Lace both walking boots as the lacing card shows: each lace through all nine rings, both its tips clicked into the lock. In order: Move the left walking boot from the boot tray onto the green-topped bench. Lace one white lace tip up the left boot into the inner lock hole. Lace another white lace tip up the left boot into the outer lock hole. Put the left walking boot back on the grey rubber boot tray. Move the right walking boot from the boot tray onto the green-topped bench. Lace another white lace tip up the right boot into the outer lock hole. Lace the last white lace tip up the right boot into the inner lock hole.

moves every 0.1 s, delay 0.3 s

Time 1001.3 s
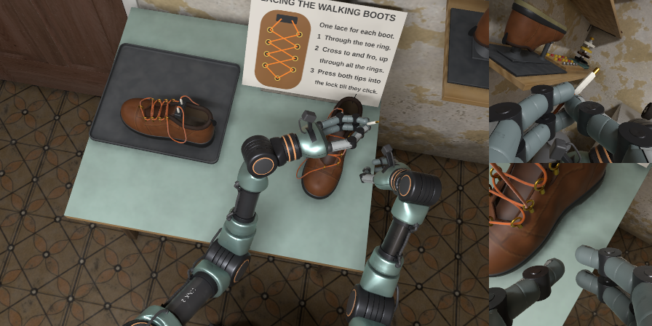C568 R587811368484584552593495536009t500486646i512512647m488512647e573811280 L566749370597492524519459411000t500504646i512495648m488498647e489817311

L498449491499498494500
L494457499499497494500m500503499
L486468510499496494500
L475483525499495493500
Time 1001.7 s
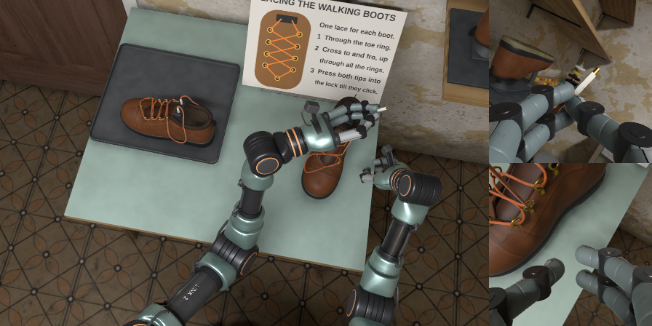C568 R587811368484584552593495536009t500486646i512512647m488512647e573811280 L566725366594483528518456412000t500504646i512495648m488497647e495804315

L466496539500494492500
L460505547500493492500
L458510547499493493500
L456516542500494495500
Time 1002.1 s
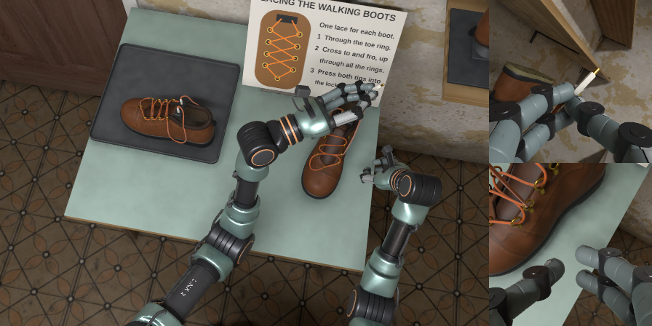C568 R587811368484584552593495536009t500486646i512512647m488512647e573811280 L560716374591476533519453414000t500504646i512495648m488497647e492799319

L454524535500496497500
L453531528
L452537524501500501500
L455542520501501503500
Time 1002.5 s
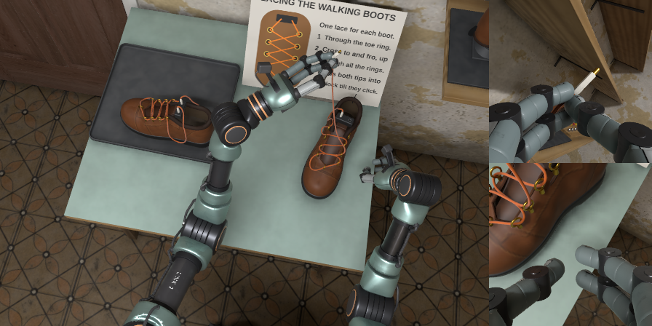C568 R587811368484584552593495536009t500486646i512512647m488512647e573811280 L543721394586469541523451416000t500504646i512495648m488497647e476803327

L463546515501502504500
L473553511501504506500
L482558507502505508500
R499499500 L489562505502505510500
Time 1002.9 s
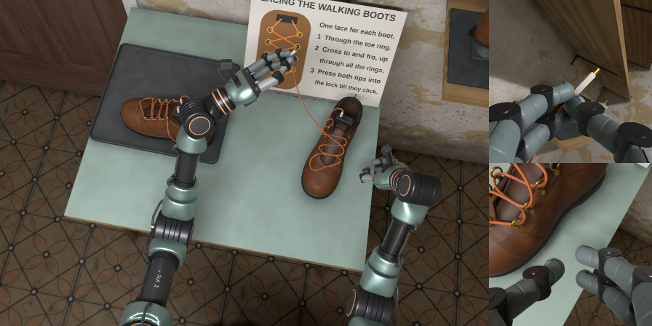C568 R586811368484584552593495536009t500486646i512512647m488512647e573811280 L523741405587471541524452416000t500504646i512495648m488497647e452813329

R497498502 L494562504501506511500
R492497507499500500500 L502560502500508513500
R485496514498500500500 L511556500499511515500
R479495519497499500500 L521553499497513518500
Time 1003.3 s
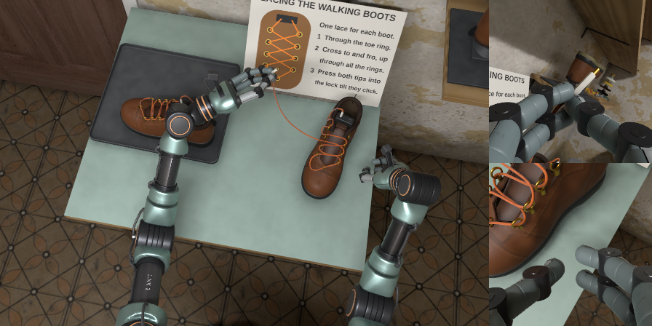C568 R586811369484584552593495536009t500486646i512512647m488512647e573810280 L517766409593482533523457413000t500504646i512495648m488497647e443820325

R474495522497499500500 L527552498497514520500t500493497i500507497m500504498
R472495521497499499500 L529546496498513519500i500508497
R468495520497499498500 L529543494500513518500t500492497m500505498
R470495515497499498500 L526536492502511515500t500491496i500509496
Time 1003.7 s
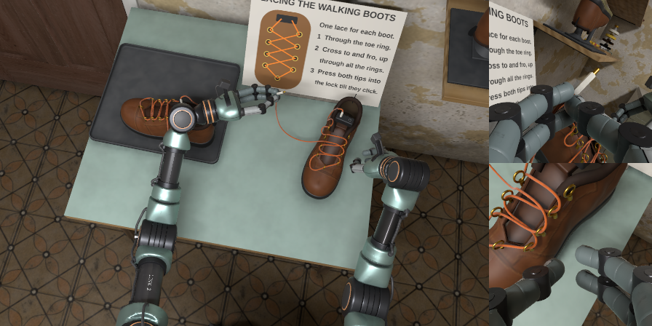C568 R578810377483586548593497537009t500486646i512512647m488512647e569802284 L524790408598505517517461410000t500504646i512495648m488497647e448817327

R474496512498499498500 L525532490504510512500i500510496m500506497
R483497507499499499500 L524528490505509510500
R491498503 L523526490506509509500t500492496i500509496m500505498
L523526491506508509500t500493496i500508496m500504498
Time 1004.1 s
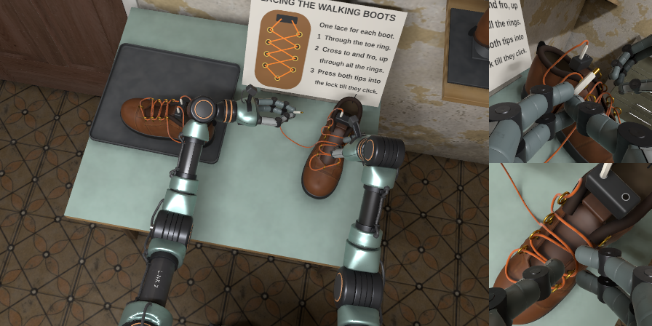C568 R566808385485589543592497539009t500486646i512512647m488512647e562791289 L536808405597526501510467406000t500503646i512495648m488498647e458811329

R499499499500500500500 L519524494505507507500t500495498i500506498m500502499
L515519496504505505500
R500499498 L510512498m500503499
L506507499m500503499
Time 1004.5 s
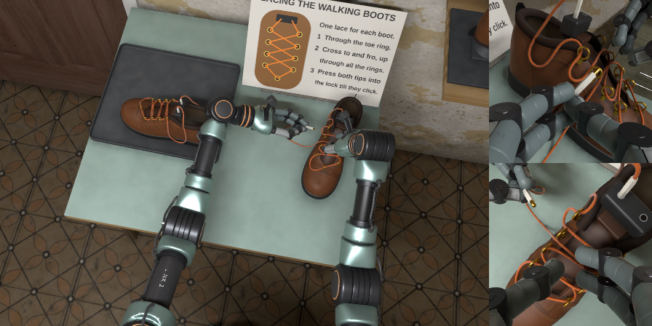C568 R564808386485589543592497539009t500486646i512512647m488512647e561789289 L544819401593536492501475403000t500504646i512495648m488498647e465805330

L503502499i500506497
L502499499
hold
L500499498
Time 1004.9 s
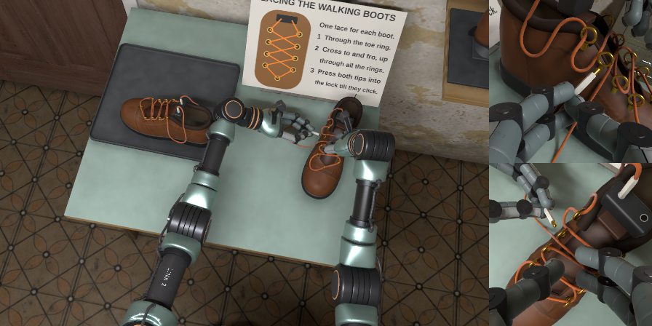C568 R564808386485589543592497540009t500486646i512512647m488512647e561789289 L547823401592538491500477403000t500504646i512495648m488497647e468802331

hold
hold
hold
hold
R501499498 L500498496
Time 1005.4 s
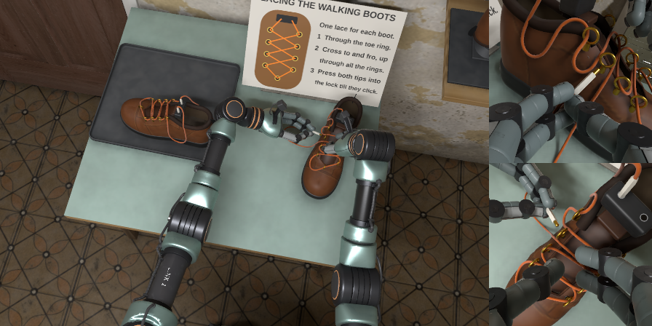C568 R564808386485589543592497540009t500486646i512512647m488512647e561789289 L548823401592539491500477403000t500503646i512495648m488497647e468802331

hold
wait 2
R499501499501501498500 L501498498
R497502500502503496500 L502498498500500499500
R495504501503505495500 L502497497
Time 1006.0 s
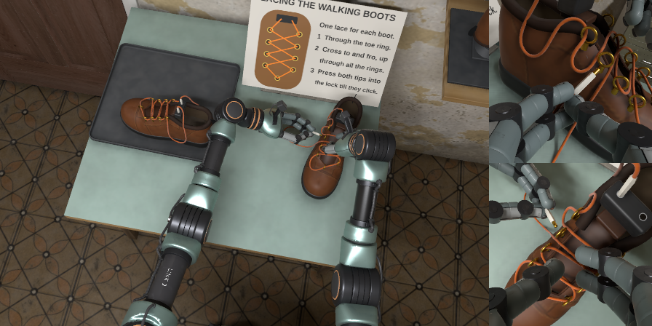C568 R564808386485589543592497540009t500486646i512512647m488512647e562789289 L548823401592539491500477403000t500503646i512495648m488497647e468803331

R495504502503505495500 L503496496501500499500
R497503501502503496500 L505495494501500499500
L506494493
R501500499 L507494493
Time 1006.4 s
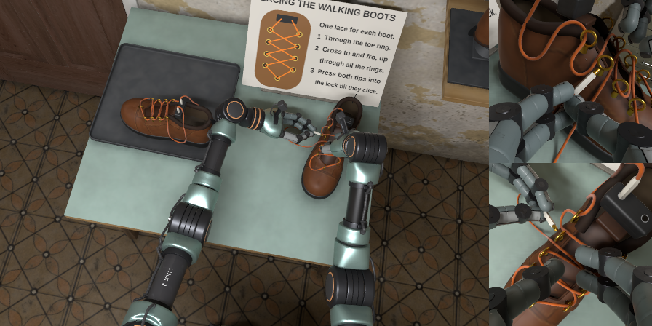C568 R563810387492588546593491535009t500486646i512512647m488512647e559791289 L549823401592538491500477403000t500503646i512495648m488497647e468802331

L507494493
R499502500 L507494492
R498504502 L507494492
R498506503 L507494493
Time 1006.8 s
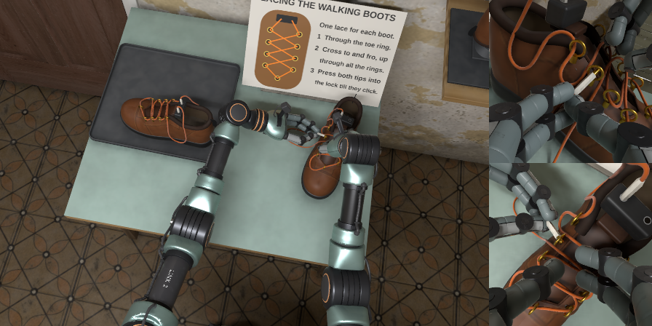C568 R563810388495588547594488533009t500486646i512512647m488512647e556793289 L552821399592537491500478403000t500503646i512495648m488497647e470805329

R498506503501501499500 L505495494
R499505501 L503497496
R499502500 L502497496t500495497i500507497
Lt500494497i500508497m500504498
